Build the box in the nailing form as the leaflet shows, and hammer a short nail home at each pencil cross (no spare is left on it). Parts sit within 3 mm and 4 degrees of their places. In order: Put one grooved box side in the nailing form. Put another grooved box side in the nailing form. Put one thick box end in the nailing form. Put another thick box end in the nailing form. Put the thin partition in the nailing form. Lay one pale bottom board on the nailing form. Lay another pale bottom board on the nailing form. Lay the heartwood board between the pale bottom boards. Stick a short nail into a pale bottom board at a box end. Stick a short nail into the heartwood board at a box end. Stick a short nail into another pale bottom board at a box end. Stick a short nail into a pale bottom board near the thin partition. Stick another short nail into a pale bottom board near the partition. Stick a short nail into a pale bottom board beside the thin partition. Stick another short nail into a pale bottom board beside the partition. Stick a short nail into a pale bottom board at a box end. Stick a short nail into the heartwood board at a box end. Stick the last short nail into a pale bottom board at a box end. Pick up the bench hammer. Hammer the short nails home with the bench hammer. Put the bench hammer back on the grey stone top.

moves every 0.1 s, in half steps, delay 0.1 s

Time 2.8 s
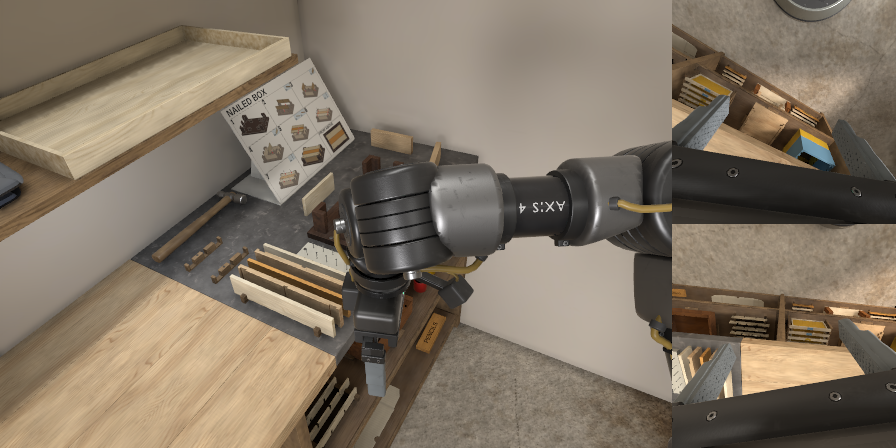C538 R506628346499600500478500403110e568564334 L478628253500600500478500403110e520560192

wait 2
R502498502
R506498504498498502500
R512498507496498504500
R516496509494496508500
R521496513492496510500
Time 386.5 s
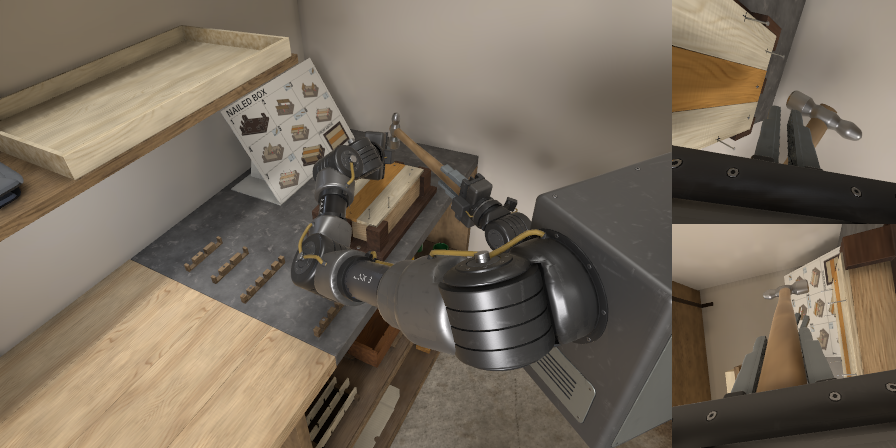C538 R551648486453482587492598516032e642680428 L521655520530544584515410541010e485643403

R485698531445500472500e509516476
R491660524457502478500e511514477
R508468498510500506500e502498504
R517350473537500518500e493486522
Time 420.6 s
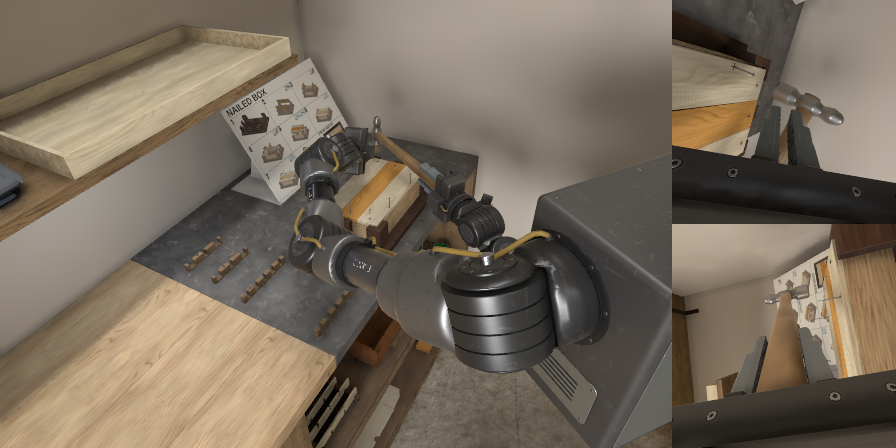C538 R539663496456499590500600501032e630675431 L509655526531544584515410541010e485635407

R523334473539500520500e501480532
R517352479539500522500
R492556508488500495500
R475700527447500470500e499520468
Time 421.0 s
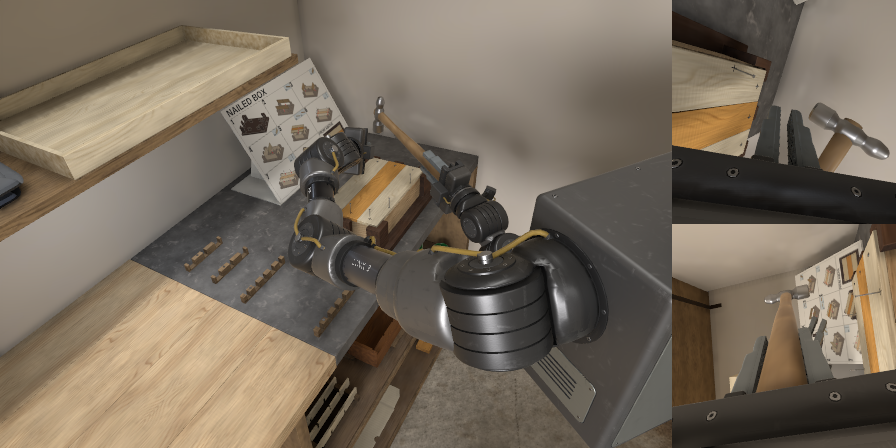C538 R542644493458478588490598519032e630673434 L509655527531544584515410541010e485635407

R489620515469500483500e501512482
R508426490523500513500e503492514
R521332473539500520500e501480532
R515356477535500518500
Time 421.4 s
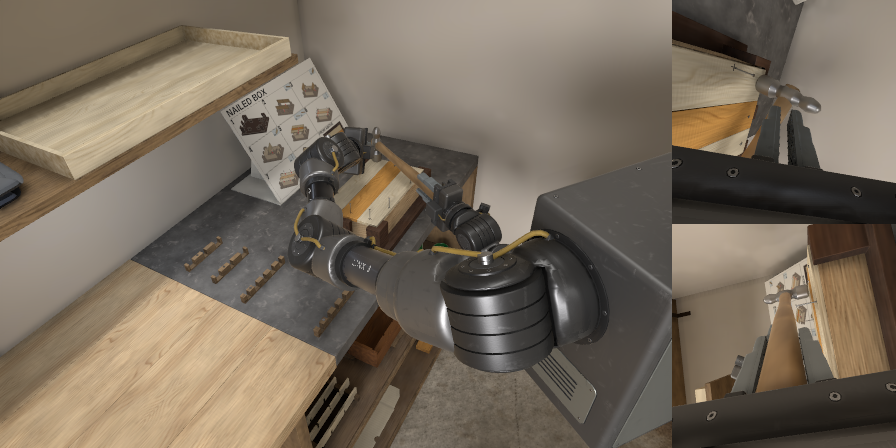C538 R540661495457492590497600507032e631675431 L509655527531544584515410541010e485635407

R490556506482500491500
R475702529445500470500e499520468
R489620519469500483500e503512484
R510424490523500513500e505492516
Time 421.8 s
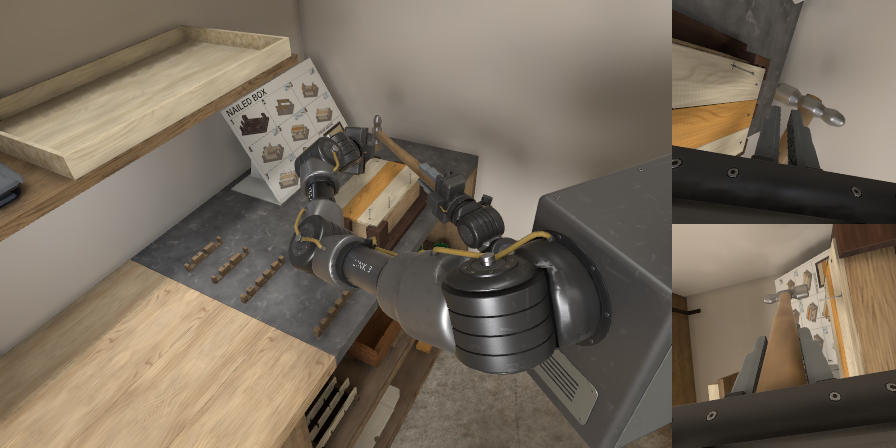C538 R539663495457499590500600501032e630675430 L509654526531544584515410541010e485635407

R523330473541500520500e503480532
R515356477533500519500
R490558508482500491500
R475698529443500472500e499520470
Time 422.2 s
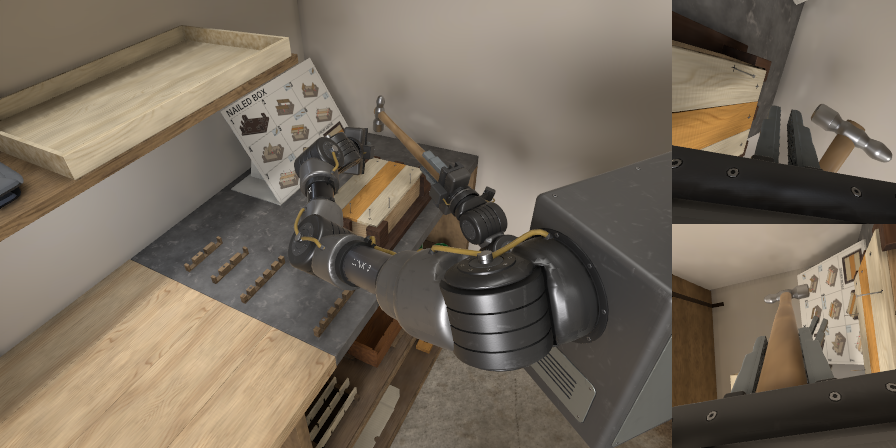C538 R542644493458477588490597520032e630672434 L509655527531544584515410541010e485635407

R489618517469500483500
R510422490525500513500
R521332473541500520500
R515352477539500522500
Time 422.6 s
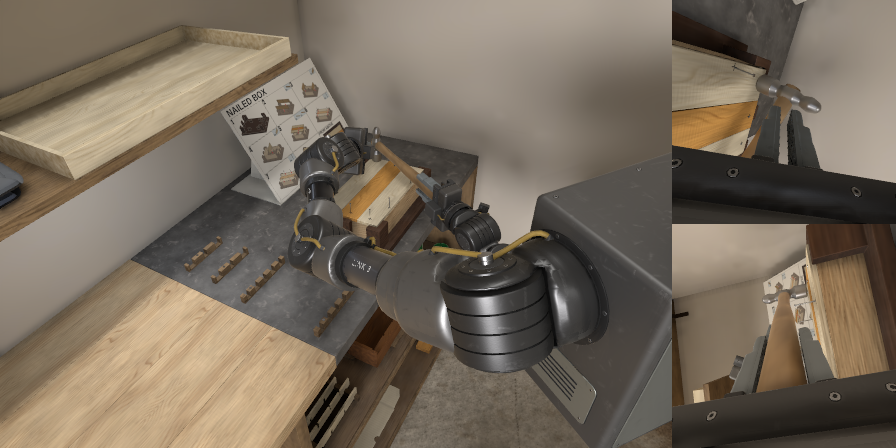C538 R539661495456495590498600505032e630675431 L509655527531544584515410541010e485635407

R492552506490500494500e500502496
R477700527447500470500e501518476
R489620517469500483500e503512486
R508422490523500513500e503492512
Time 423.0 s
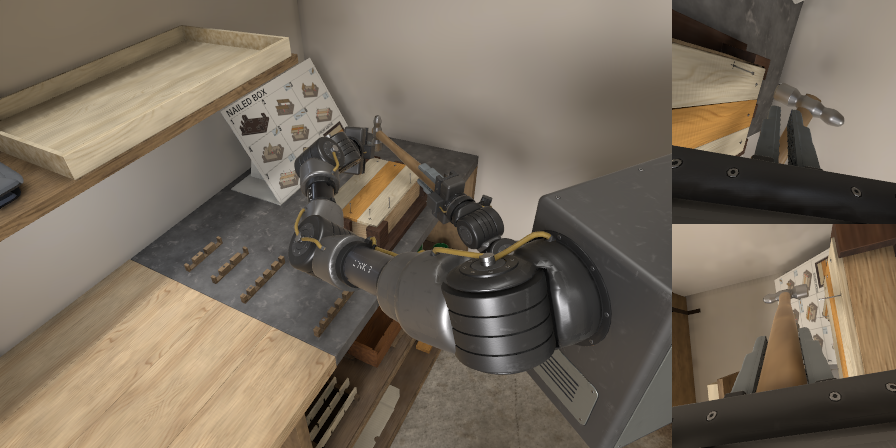C538 R539663495457499590500600501033e630675431 L509654526531544584515410541010e485635407

R521328473545500522500e503480530
R515350475539500520500e496490510
R494530504492500496500e499516474
R475702529445500472500e496530452
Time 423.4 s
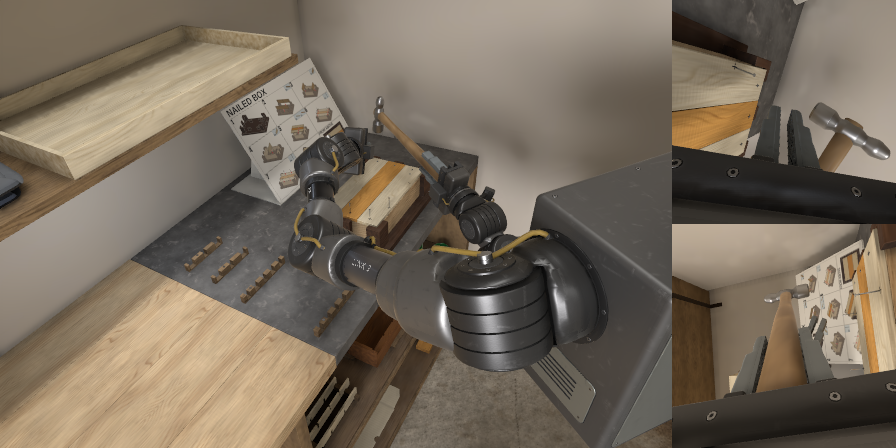C538 R541644493458478588490597520032e630673434 L509655527531544584515410541010e485635407

R485650521459500480500
R506462494512500507500
R521348473537500518500
R525306469549500524500e500474538
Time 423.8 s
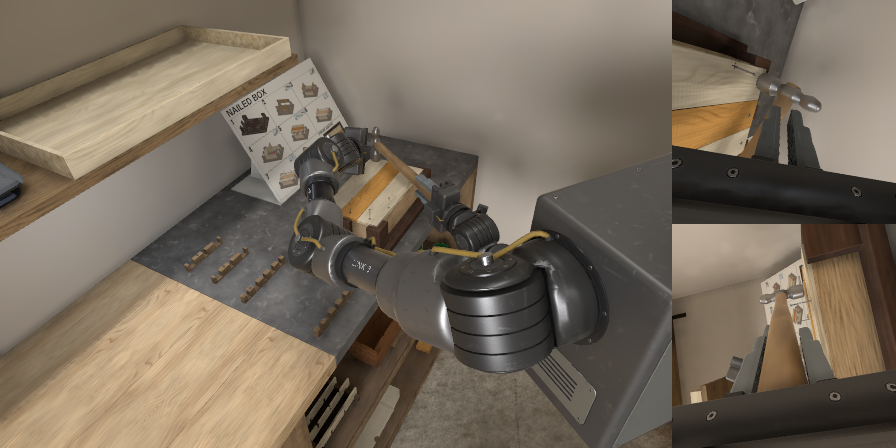C538 R539662495456494590497600506032e630676428 L509655527531544584515410541010e485635407

R519356475539500520500
R509428488
R502482498506500504500
hold
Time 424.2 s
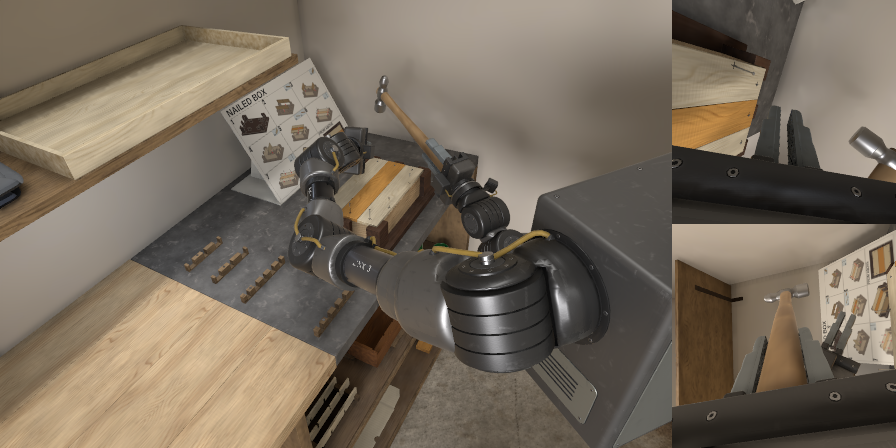C538 R542637491459471586487596526032e629673433 L509655526531544584515410541010e485635407

hold
hold
R503494478506494502500 L499494478
R504496458506488502500 L494492454
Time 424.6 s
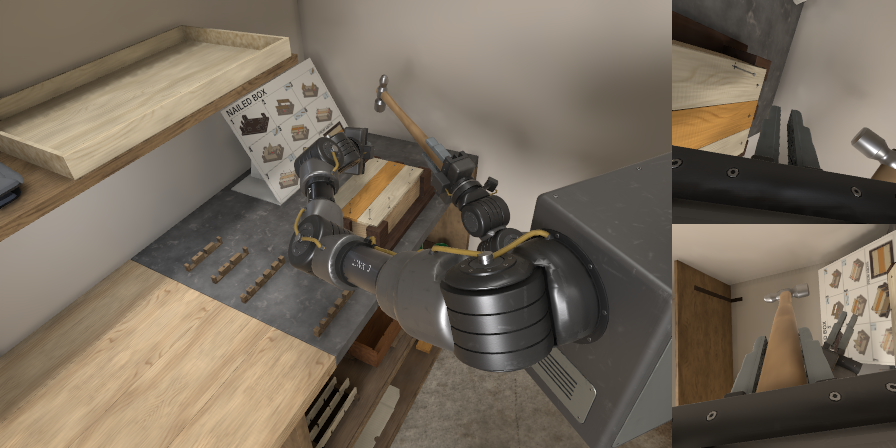C538 R542636491459471586487596526032e629673433 L509655527531544584515410541010e485635407

R507498432504482500500 L489488422
R510494413504480500500 L486484401
R512494401502476500500e544520488 L485484389
R514496401504474502500e546518490 L485486387500500500500
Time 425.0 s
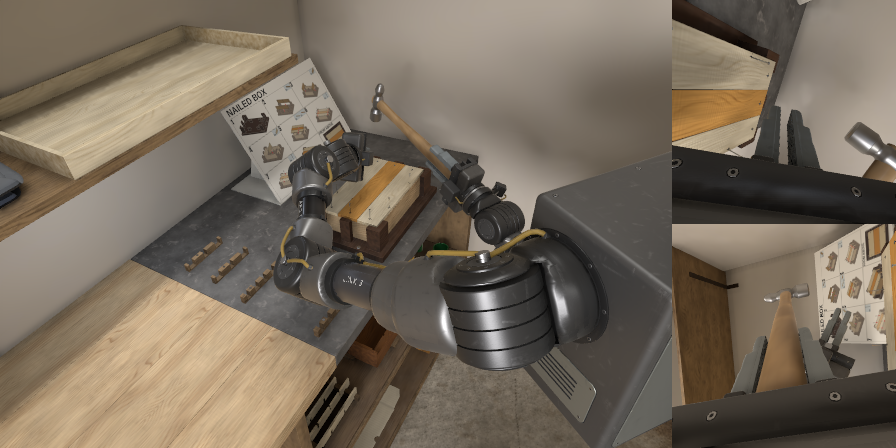C538 R543637482451472582486596524032e635676431 L508653517531544584515410541010e477641397

R514496403504474502500e544516488 L485492387
R514498403502474502500e539518482 L485498387500500500500
R512496401502476500500e533516481 L485504387
R510498401502476500500 L485510385
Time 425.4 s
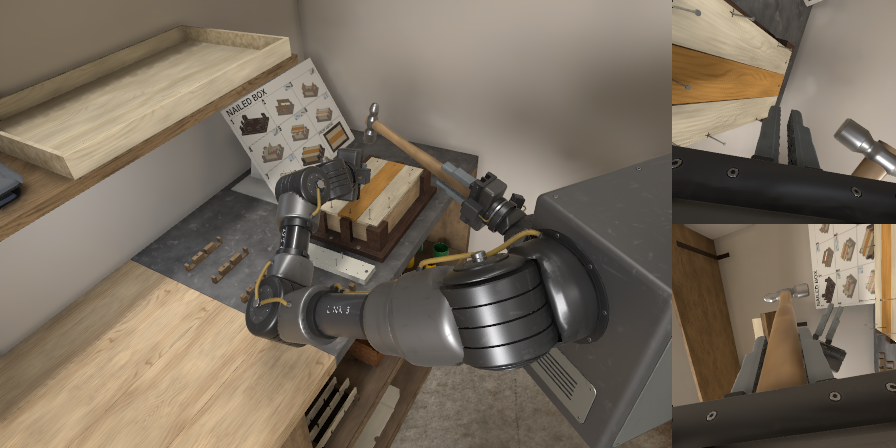C538 R546637461435475571484597519032e644679429 L504651493530544585515410541010e466646380

R510496417504480502500 L485512387
R507498440502484504500 L487514392
R505496468 L490514410
R501496486 L491512430
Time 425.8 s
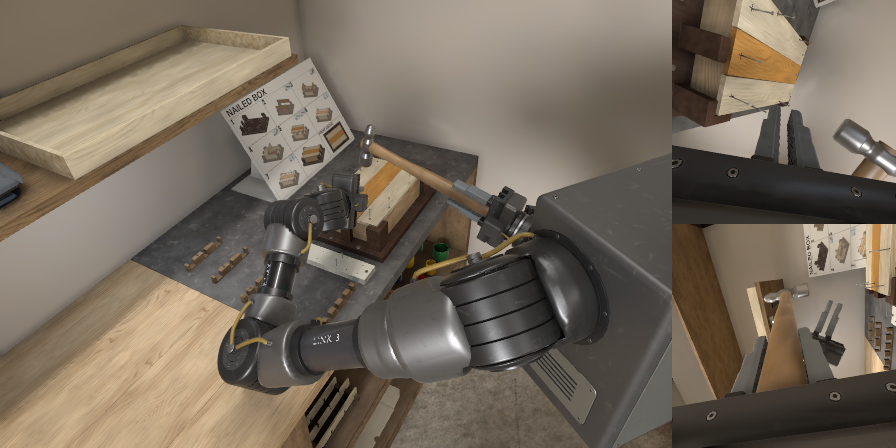C538 R548637445424477561483597516032e649682425 L502653471530544585515410541010e459649360

L494506462
hold
hold
hold
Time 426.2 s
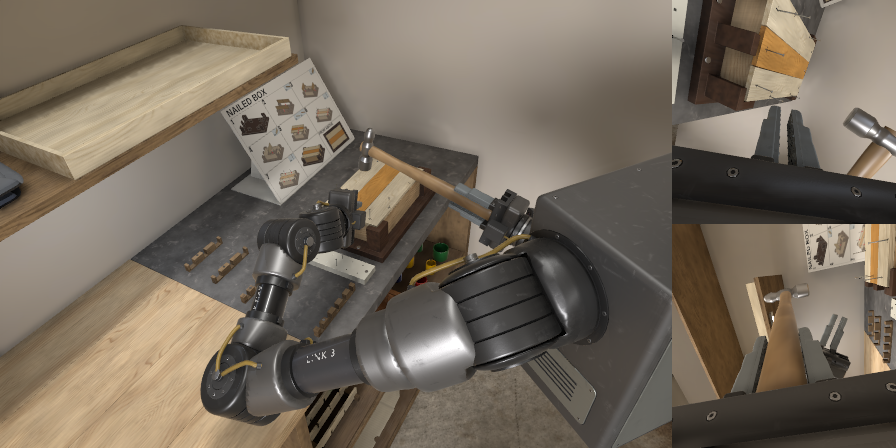C538 R548637443424478561483597515032e649683424 L500655462530544585515410541010e456648350

hold
R500586498483500479500e522508489
R502656498466500459500e533514479
R504608498477500473500
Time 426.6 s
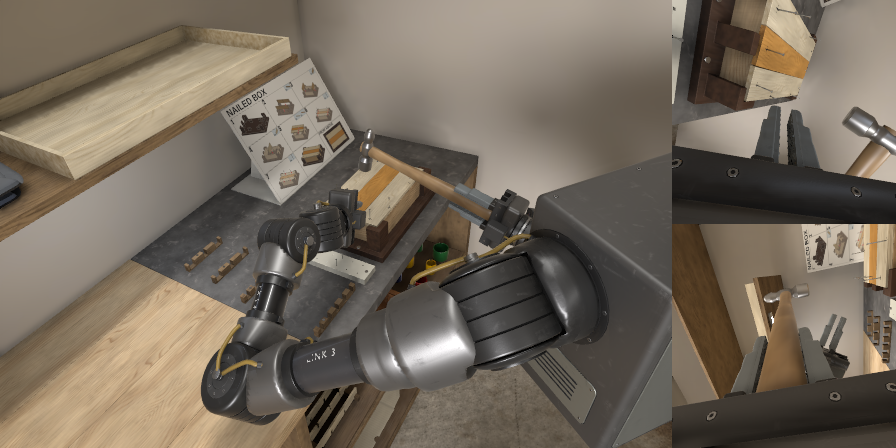C538 R548640444423482561486598512032e650683424 L500655462530544585515410541010e456648350

R504466502509500514500
R500392502523500529500
R498386500525500533500
R500508498500500502500e504498504
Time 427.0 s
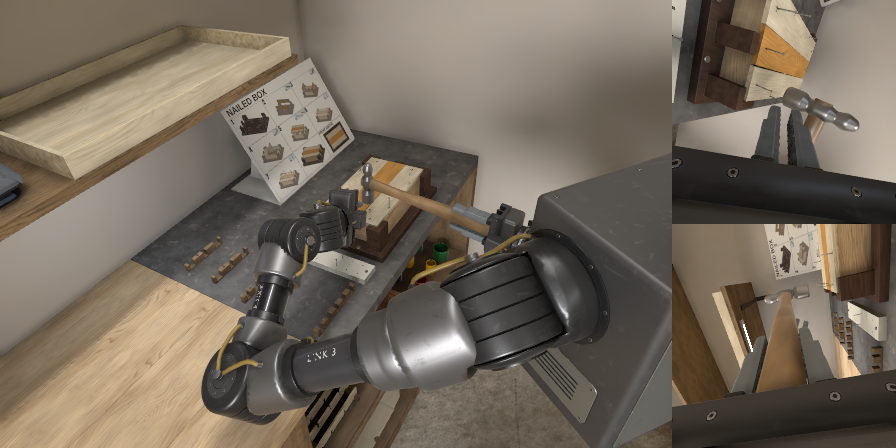C538 R548647444422490562493600506031e651684422 L500655462530544585515410541010e456648351

R502626496475500467500e525508487
R504598498481500475500
R502472500511500514500
R500394502523500529500
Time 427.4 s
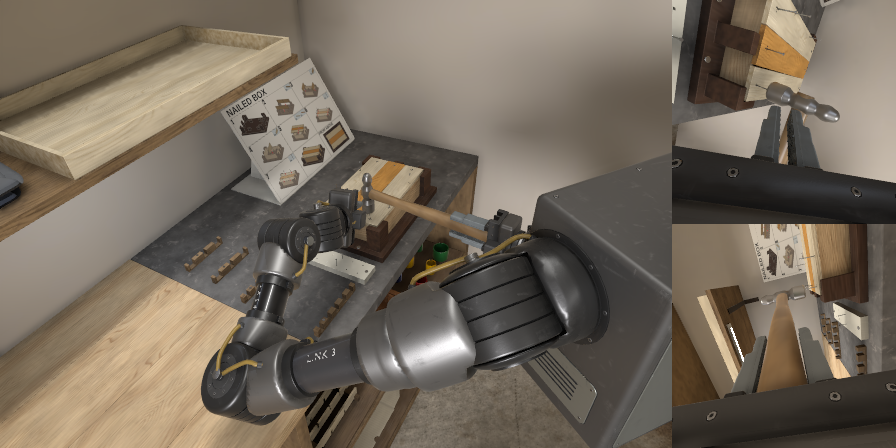C538 R548655443422499562500600501032e653684421 L501655462530544585515410541010e456648350

R498386500525500533500
R500508500500500502500e504500504
R502624498477500469500e525508487
R504598498481500475500e519508487
